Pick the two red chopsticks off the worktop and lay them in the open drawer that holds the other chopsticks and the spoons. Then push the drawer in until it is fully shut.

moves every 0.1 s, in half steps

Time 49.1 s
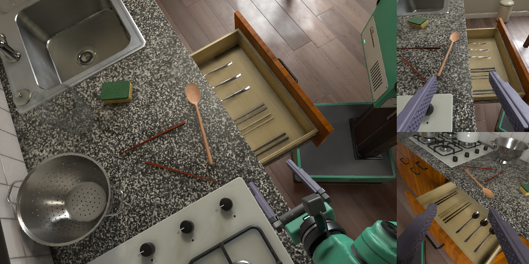C569 R524641414470547417405497532080e583672468 L514654278462556574587495549080e596662250

R503498501 L503498501
L502498499499500503500
L494496496496498508500
R502500499 L479494489493498515500
L463488482487496528500
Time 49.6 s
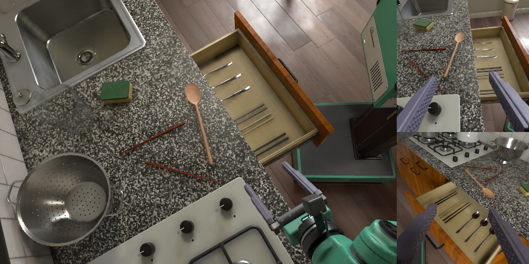C569 R524641414470548417405497532080e583672468 L512653277458556572587501549080e596661250

L450482469480492539500e493508498
L438474459472490551500e491512499
L428460450461490561500e492506501
L424446438449490570500e489506500
Re498500501 L423426430437488577500e488504502
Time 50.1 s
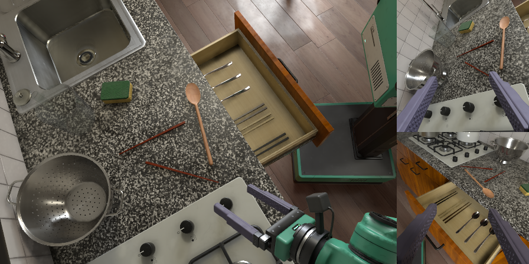C569 R524641413470548417405497532080e583671468 L495645266429546552570555546080e595662250

L427406424424486583500
L437380423410484586500
L453356430396480587500e484500502
L476334445384474590500e485498501
Re500502500 L496320467375470589500e488494502
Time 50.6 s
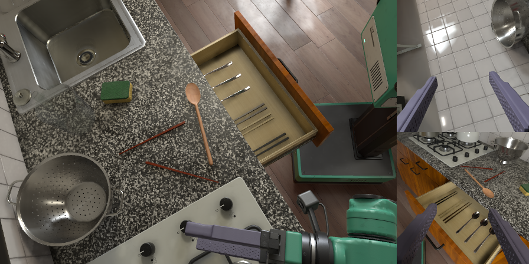C569 R524642413470548417405497532080e583671468 L480608247401499512495594466080e591663251

L512322493372466586500e484494502
Re498498501 L513358517374464574500e482496504
L495420532378464558500e482500504
Re492504496 L478468538384462545500e479504506
L469492548391462540500e476506505
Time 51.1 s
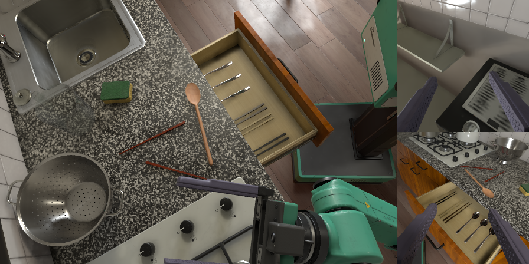C569 R524641414470547417405497532080e583671468 L478584253411455511487501401080e586661252

L471504560395464539500
L476510568401466537500
L485514574407470536500
L490520576412474534500
Re497502499 L493526575421478533500e487498505
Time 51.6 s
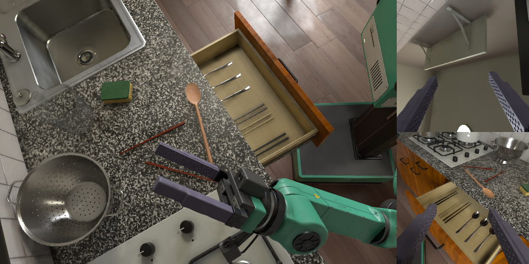C569 R524642414470548417405497532080e583672468 L472588271423446532526426437080e581662254

L496528570431482532500e491498503
L500526564441486530500e491498503
L501526555451490524500e489500504
L503522542463494520500e491500503
L504516528473496514500e494498502
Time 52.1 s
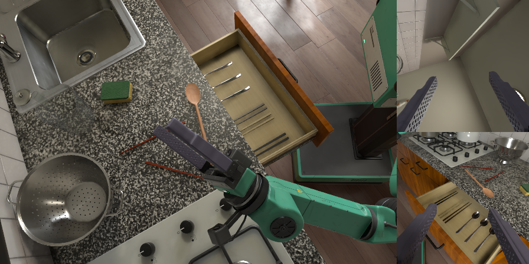C569 R524642414470548417405497532080e583672467 L472595286431447550549416478080e579662255

L504508516484498508500e496498501
Le497498499
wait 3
L503498501
L503500501
L503508501491498505500
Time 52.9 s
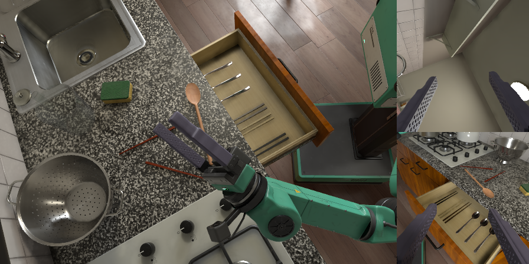C569 R524642414470548417405497532080e583672467 L472596287432448552551416483080e578661255

L501518502482496509496
L500528504474494512500
L498534507469494514500
L498538505465492515500
L498540505465492515494
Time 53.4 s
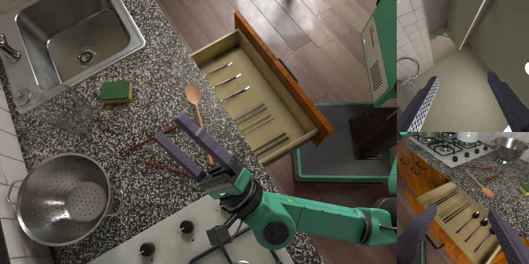C569 R524642414470548417405497532080e583672467 L471604288434454560561421506076e578662255

L498542505465492515500
L498540507466492512500
L496542506466492511500
L497544503465492509493
L498546505462492508500
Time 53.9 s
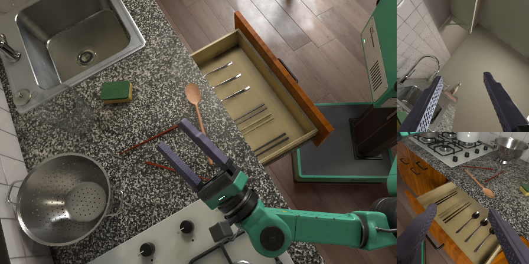C569 R524642414470548417405497532080e583672467 L469616289434467567567434534063e577662255

L495548504462492508500
L495550504463492505500
L493552505465490502493
L495554504464490500500
L494556502463490499495
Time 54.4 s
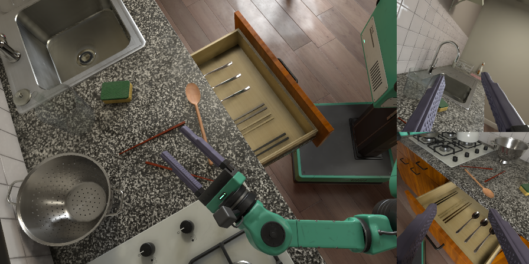C569 R524642414470548417405497532080e583672467 L467630290429488569566453559056e579662255

L494560500463490497500
L492562501464490494495
L492566501465488492500
L492566501466486489495
L492570501467486486500
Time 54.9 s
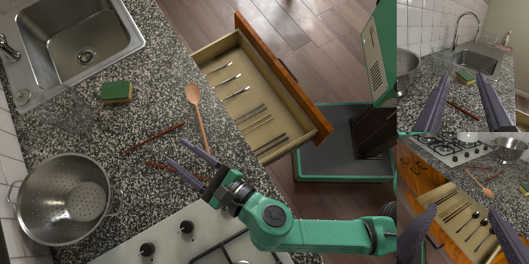C569 R524642414470548417405497532080e583672467 L465647291422514561556472578041e581661254

L492572501468488484493
L492576501470488481500
L492578501471486479500e493484505
L493580498473486478500
L493578498473486478500
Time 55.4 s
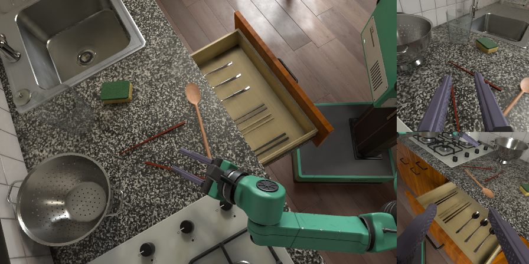C569 R524641414470547417405497532080e583672467 L462668291420542544542487590034e580658254

L493580498474484476500
L493578498476484475500
L495570498479486478500
L499554496483490483500
L501530497490494489500
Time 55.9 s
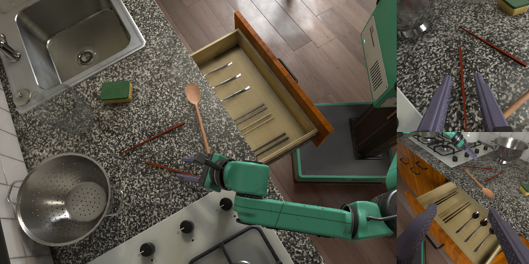C569 R523642414470548417405497532080e583672467 L460687290427564523529499596034e573656258

hold
hold
hold
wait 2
L504496500
hold
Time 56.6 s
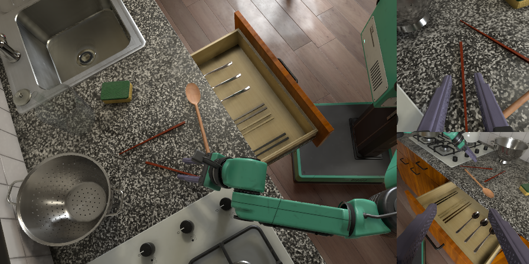C569 R524642414470548417405497532080e583672468 L460688290428566522528500596034e573655258

hold
hold
L489518504500500500490
L477536506
L471548508
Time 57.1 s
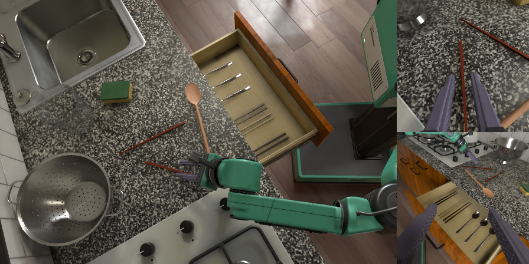C569 R524641414470547417405497532080e583672468 L457692291428566522528500596024e570656260

L473548508
L485540506
L498526501
L504512499e499496503
Le498496501
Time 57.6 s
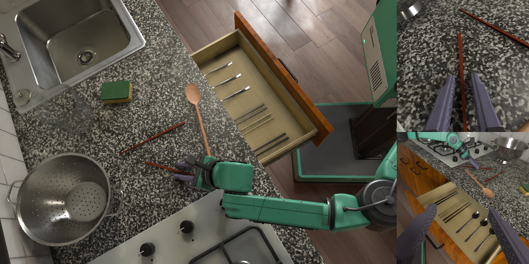C569 R524642414470548417405497532080e583672467 L454701292428566522528500596024e567659262

hold
L502500499500500500476
L502498499
hold
hold
hold
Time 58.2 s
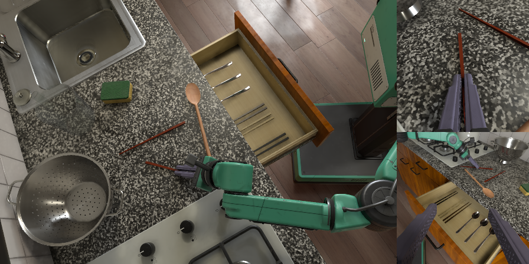C569 R524642414470548417405497532080e583672468 L454701292428566522529500596004e567659262

hold
L514480508500496500500
L528462519500494500500
L548452533500490500500
L566452546502486499500
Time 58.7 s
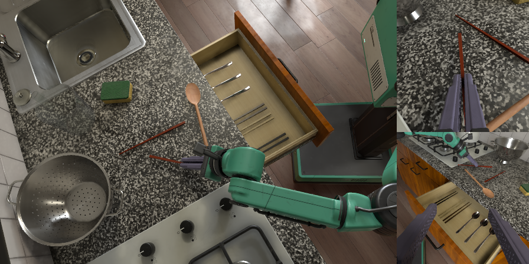C569 R524642414471547417405497532080e583672468 L461694297426565518523500597004e571655259

L577456553501484497500
L580464556500484496500
L583472557500482494500
L583480557500482494500e506474504
L585486558499482492500
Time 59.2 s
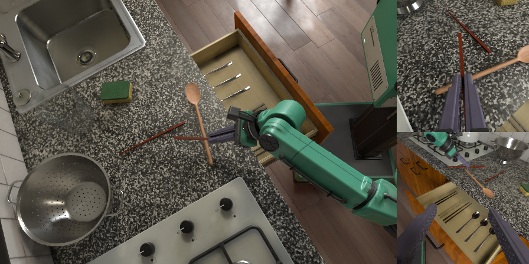C569 R524642414471548417405497532080e583672467 L479686310426567508509499600004e577649257

L586490560501482491500
L586494560501480491500
L588502559500480489500
L588508559500480489500
L588512559500480489500e460454549
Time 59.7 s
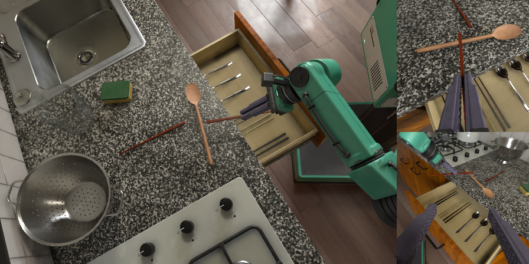C569 R524642414470548417405497532080e583672467 L504686327431572494489498599004e572642262

L586520560500480487500
L583526557500480487500
L572526550500484487500
L557522539500488489500
L533514520502492493500
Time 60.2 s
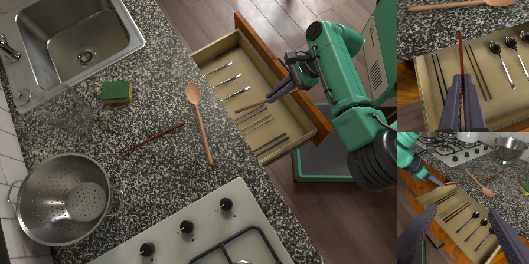C569 R524642414470547417405497532080e583672467 L521692340439578484475500597004e561632278

hold
L504500499
hold
L504504499
L509526497500498500500
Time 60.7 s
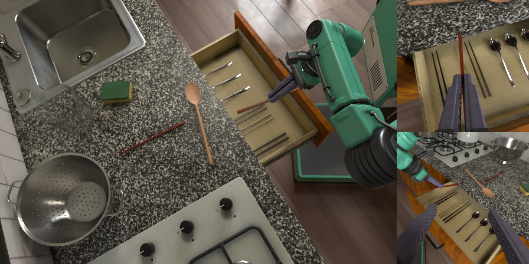C569 R524642414470547417405497532080e583672467 L523693340440579484474500596004e560632279

L514550491502494499500
L509566484502490499500e484516508
L501572478499490498500e482522509
L487570471500490500500e487524500
L475566467501490502500e489530493
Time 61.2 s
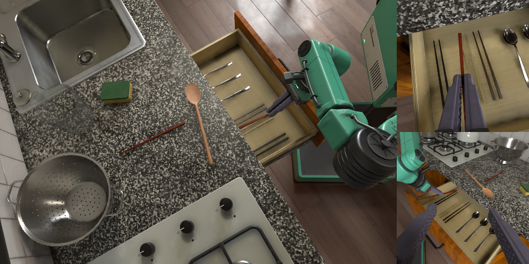C569 R524642414470547417405497532080e583672467 L523710336442579480466500594004e556637281

L468566460499488503500e489532493
L465568457499488503500
L460572455498488505500
L460576455498488507500
L467570461498490505500
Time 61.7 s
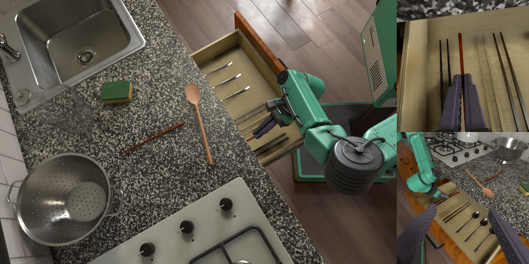C569 R524642414470547417405497532080e583672467 L511731324443577471455500589004e553647280

L474556469498492505500
L485544482
L495536493501498502500e490516512
L502528499
L503524501500500500511
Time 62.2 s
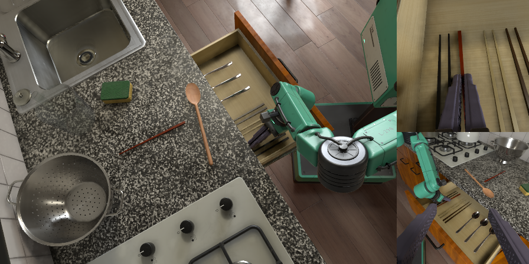C569 R524642414470547417405497532080e583672467 L508741321442575469452500588004e550653282

L502514499
hold
hold
L502498499
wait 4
L501500497
L500500496
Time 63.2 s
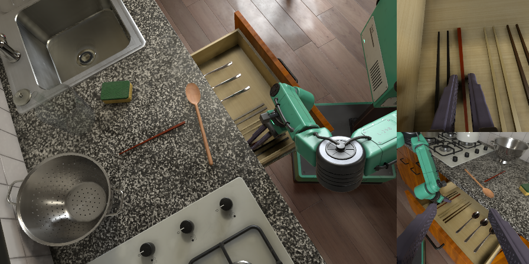C569 R524642414470547417405497532080e583672467 L508743321442575469452500588015e550654282

hold
hold
hold
L500474504
L497444510
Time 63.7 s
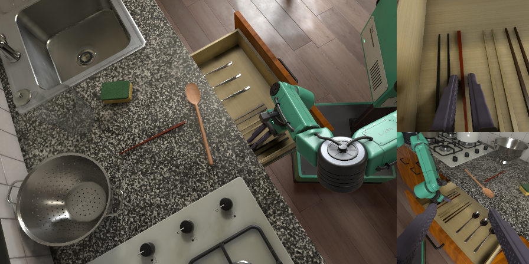C569 R523642414470547417405497532080e583672467 L508739322442575469452500588015e550653282

L495420517499500503500
L492406524498500505500e507456508
L487400528496502506500e507452512
L483398528e509456512
L477402525497500503500
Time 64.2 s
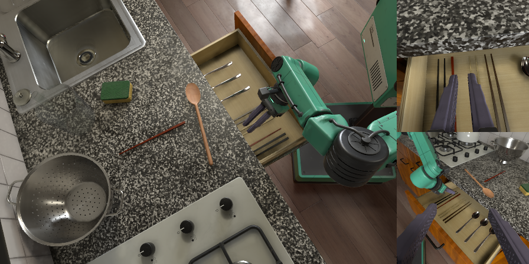C569 R524642414470547417405497532080e583672467 L504714328439573468453500588015e553642283

L472406521498500505508
L461416515498502505500
L449428506498502505512
L434440499496502506500
L419448494496502508507
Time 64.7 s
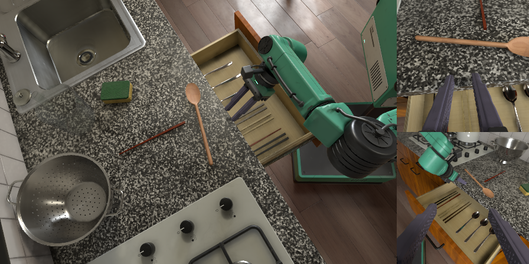C569 R524642414470547417405497532080e583672467 L491695331436569466454501589034e554636285

L406458488498504507500
L400470484498504507500e488504519
L397480480498504507500e484508525
L397488480498504507500
L396492479498504507500
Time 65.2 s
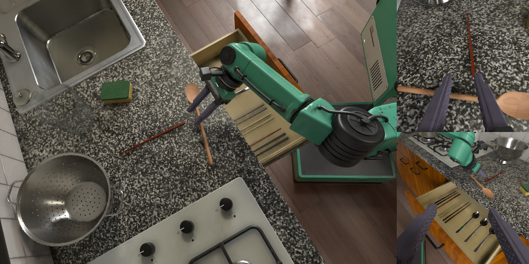C569 R524642414470547417405497532080e583672467 L466689328433566467456500590034e551638291

L398496478498504507500
L412498481
L432500484500504504500
R504498499 L462498490
L488500496500502504500
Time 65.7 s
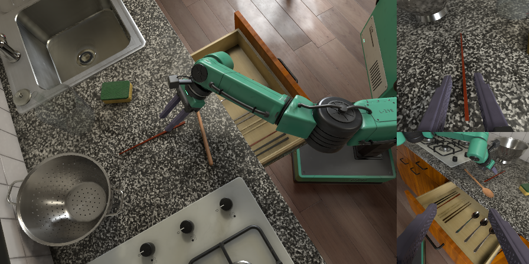C569 R523642414470547417405497532080e583672468 L446688324430564468458500591034e546644300

hold
hold
hold
hold
L493518492500500500490
L485536488
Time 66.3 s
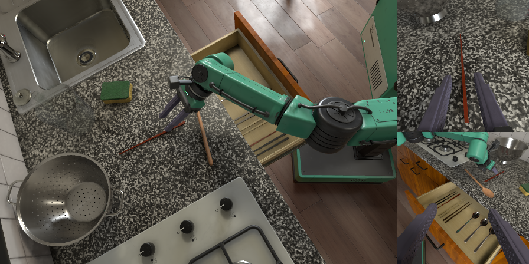C569 R524642414470547417405497532080e583672468 L445690324429563468459500591034e546645300

L481548488
L481548490
L491540493
L499526496
L504512499
